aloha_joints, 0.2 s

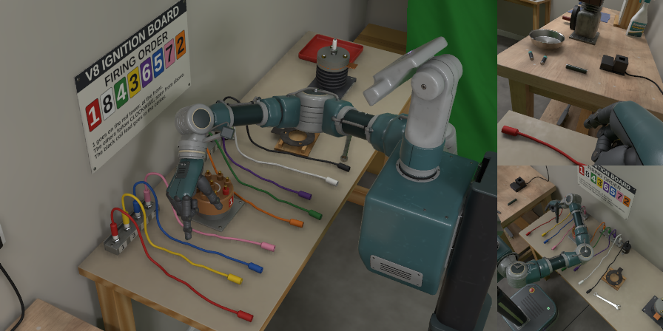R joints 75 21 -69 84 112 -77 -20, 469 102 152, -42 7 -90, 7 100 5, 72, tips 15 -12 123, 15 105 124, 6 44 75, -10 40 67, -22 39 60. Torso joints 673. Base. Camera -128 1003 1209, 36 -68 -64, -88 -48 0
[1.313, 0.370, -1.202, 1.469, 1.951, -1.342, -0.341, 0.75, 0.015, -0.012, 0.123, 0.015, 0.105, 0.124, 0.006, 0.044, 0.075, -0.010, 0.040, 0.067, -0.022, 0.039, 0.060, 0.673, 0.000, 0.000, 0.000]

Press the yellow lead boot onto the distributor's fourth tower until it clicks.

[1.366, 0.344, -1.283, 1.442, 1.985, -1.321, -0.410, 0.75, 0.015, -0.012, 0.123, 0.015, 0.106, 0.124, 0.006, 0.044, 0.075, -0.010, 0.040, 0.066, -0.021, 0.039, 0.060, 0.674, 0.000, 0.000, 0.000]
